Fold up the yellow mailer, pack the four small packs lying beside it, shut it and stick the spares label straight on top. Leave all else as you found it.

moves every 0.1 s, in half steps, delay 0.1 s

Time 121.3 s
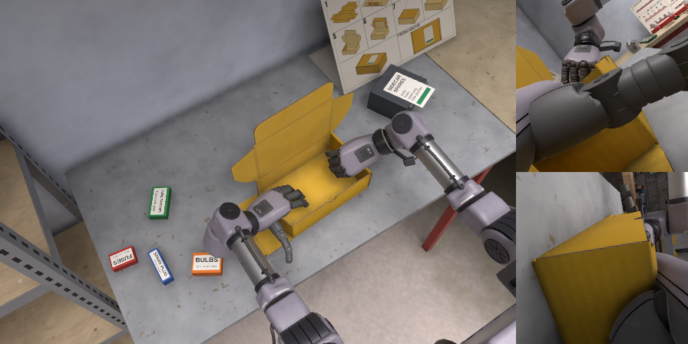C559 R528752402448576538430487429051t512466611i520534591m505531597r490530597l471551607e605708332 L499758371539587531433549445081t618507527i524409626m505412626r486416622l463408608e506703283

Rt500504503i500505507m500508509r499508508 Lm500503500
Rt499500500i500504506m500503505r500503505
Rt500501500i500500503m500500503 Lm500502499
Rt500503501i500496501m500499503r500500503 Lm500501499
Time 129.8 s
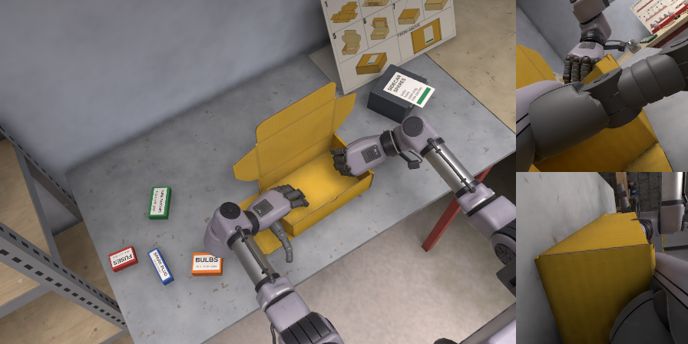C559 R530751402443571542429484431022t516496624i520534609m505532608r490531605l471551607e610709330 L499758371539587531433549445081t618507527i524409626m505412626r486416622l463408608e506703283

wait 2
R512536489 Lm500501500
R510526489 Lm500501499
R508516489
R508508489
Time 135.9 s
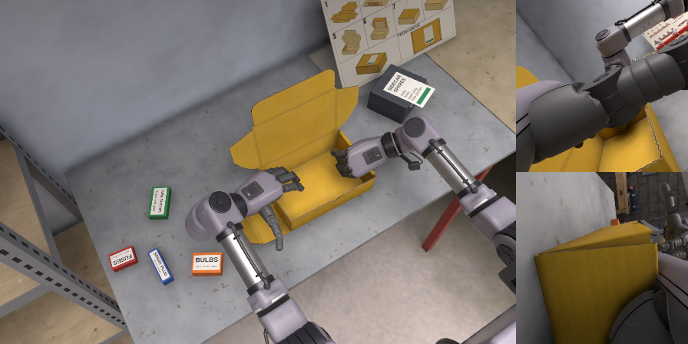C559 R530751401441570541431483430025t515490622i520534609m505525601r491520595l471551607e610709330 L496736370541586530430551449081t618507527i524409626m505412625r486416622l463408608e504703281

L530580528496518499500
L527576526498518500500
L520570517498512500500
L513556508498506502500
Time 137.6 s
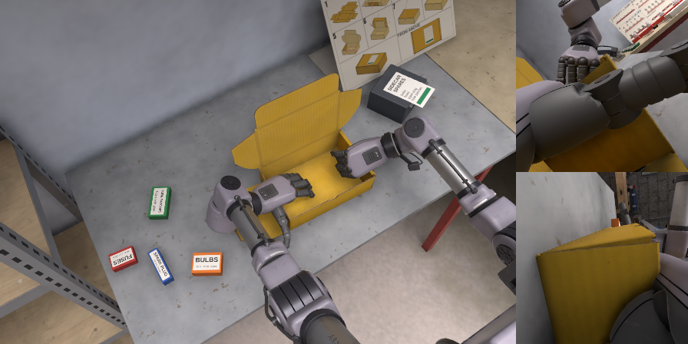C559 R530751401441570541431483430025t515490622i520534609m505525601r491520595l471551607e610709329 L502758379540588526423547457081t618507528i524409626m505412625r486416622l463408608e502693298

hold
L513520480
Lt500501501
Lt499502503
Lt499503504
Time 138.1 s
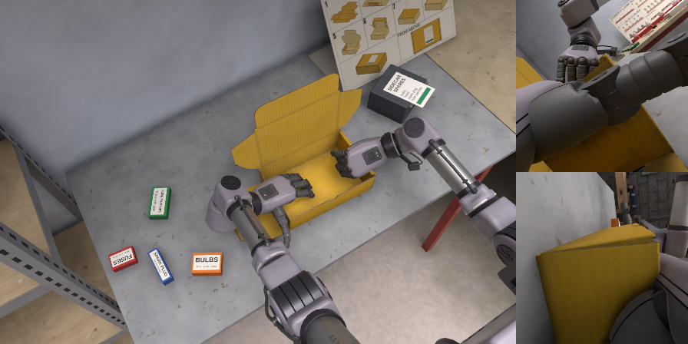C559 R530751401441570541431483430025t515490622i520534609m505525601r491520595l471551607e610709329 L502758379540588526423547458080t618506526i524409626m505412625r486416622l463408608e502693298

R500530488 Lt499503504m500501500
R501528490
R505526491
R507524493
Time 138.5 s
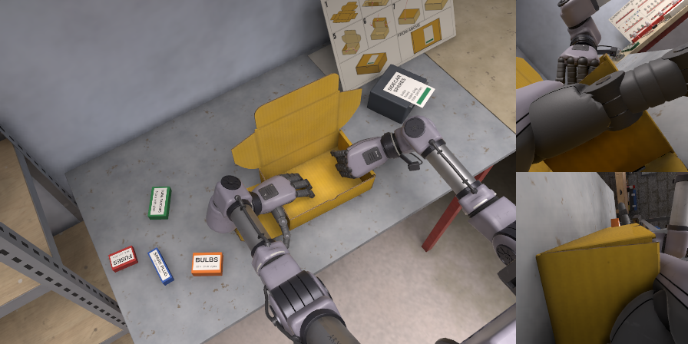C559 R530751401441570541431483430025t515490622i520534609m505525601r491520595l471551607e610709329 L502758379540588526423547457083t617509530i524409626m505412625r486416622l463408608e502693298

hold
Lt501498495
Lt501496492m500501500
Lt501495490
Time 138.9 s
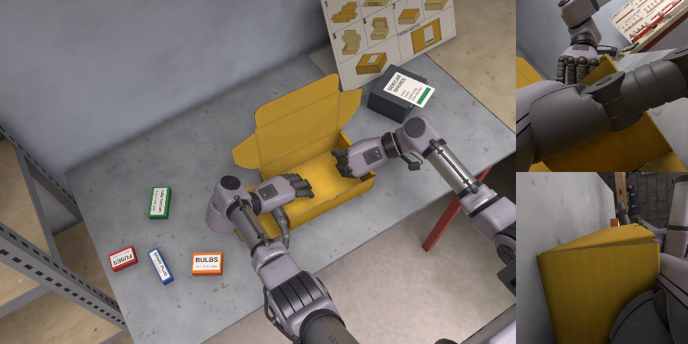C559 R531751402441569541431483430025t515490622i520534609m505525601r491520595l471551607e611709329 L502758379540588525423547457082t618507528i524409626m505412625r486416622l463408608e502693298

Lt500497492
L513514482t500499498
L512502484t499503506m500502500
L512484485t498507513m500501500
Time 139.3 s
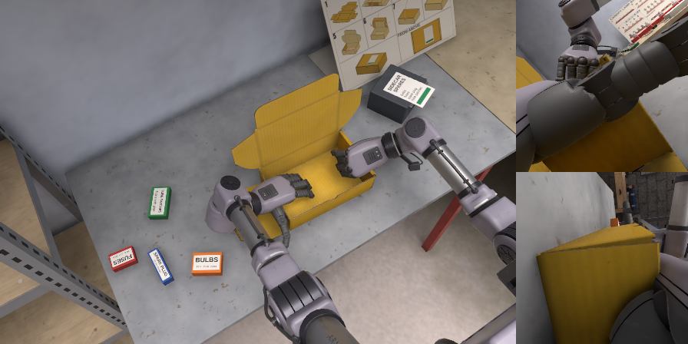C559 R531751402441569541431483430025t515490622i520534609m505525601r491520595l471551607e611709329 L502758378540588525423547457078t618503520i524409626m505412625r486416622l463408608e502693298

L510458489t497508516
L497436492499500496500t497507512m500499500
L479424491495500505500t500500499
L465426487492498511500t502496492
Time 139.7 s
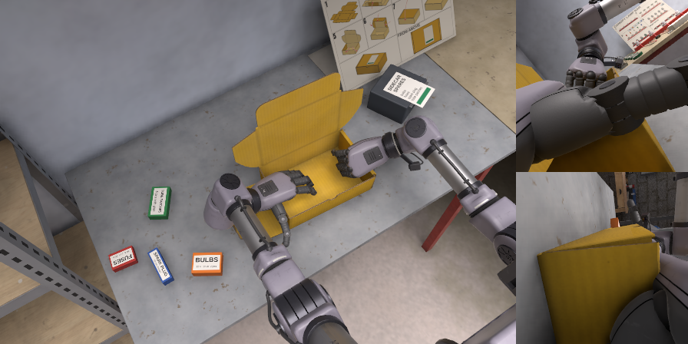C559 R531751402441569542431483430025t515490622i520534609m505525601r491520595l471551607e611709330 L503750377543587523424549457086t616512537i524409626m505413625r486416622l463408608e504696295

L473448490t502496491
L491484493498500502500t501497495
hold
hold
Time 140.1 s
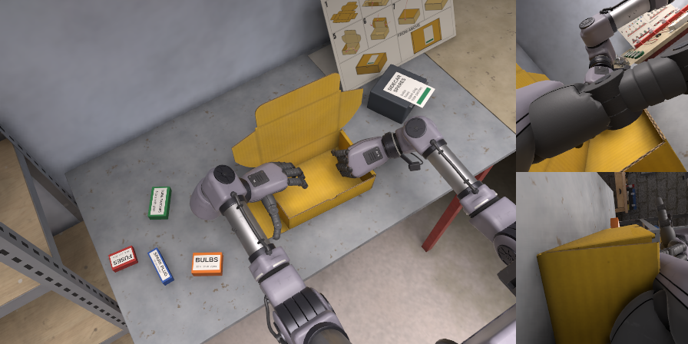C559 R531751402441569542430483430025t515490622i520534609m505525601r491520595l471551607e611709330 L497739376538590520422543455082t618507528i524409626m505412625r486416622l463408608e504697293

Lt500500499
R503502496500500500500 L503502496
hold
hold
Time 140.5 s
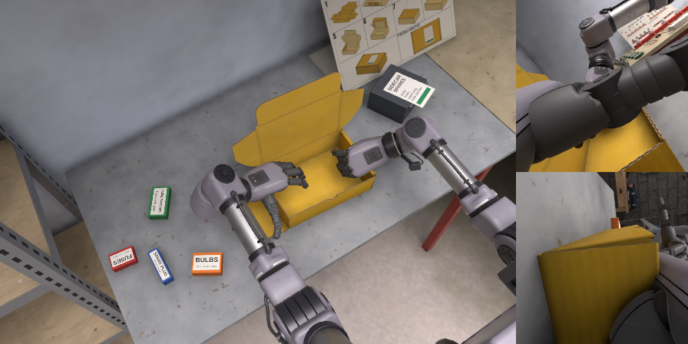C559 R531751402443571541430484430025t515490622i520534609m505525601r491519594l471551607e610709330 L498739376538590520422543455081t618507527i524409626m505412625r486416622l463408608e504697293

L500500500
Rr500496493
L493496495
Rt498503501r500495493 L473476488500498502500
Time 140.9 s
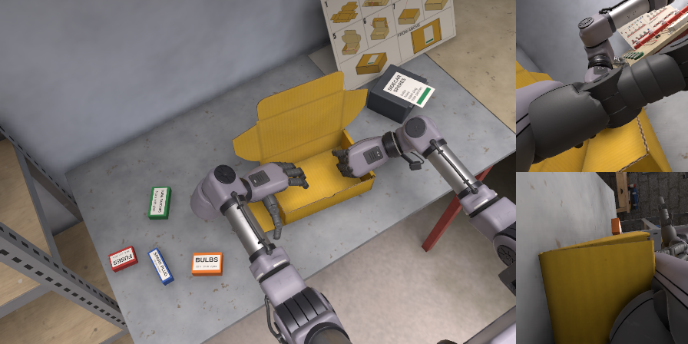C559 R531751401442570541430483430026t516489622i520534609m505525601r491518593l471551607e610709330 L498739376538590520422543455081t618507527i524409626m505412625r486416622l463408608e504697293

Rr500495492 L454454484499494504500
L442444478499494504500
L439446476502494502500
L430450468505492497500
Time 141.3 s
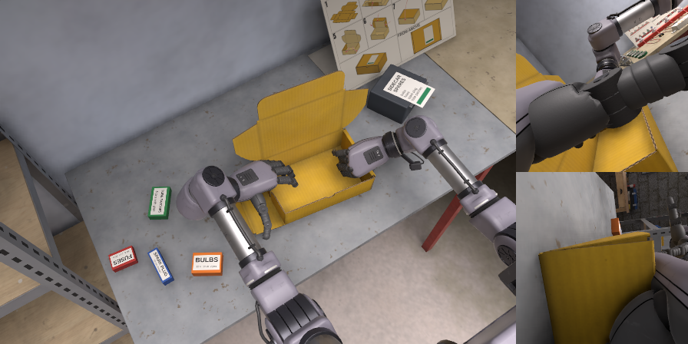C559 R531751401442570541430483430026t516489622i520534609m505525601r491518593l471551607e611709330 L488730372536591521422542453081t618507527i524409626m505412625r486416622l463408608e497697288

L423454461505488491500
L417456458506488487500
L428462464506490489500
L457476478
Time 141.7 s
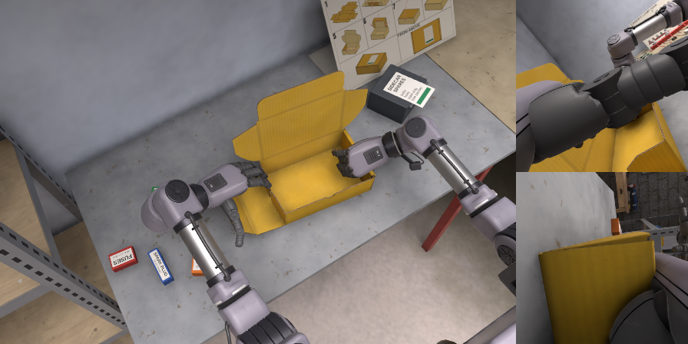C559 R531751401442570541430483430026t516489622i520534609m505525601r491518593l471551607e611709330 L473720365539588528429548449081t618507527i524409626m505412625r486416622l463408608e483694279

L487494492502498498500
hold
hold
hold
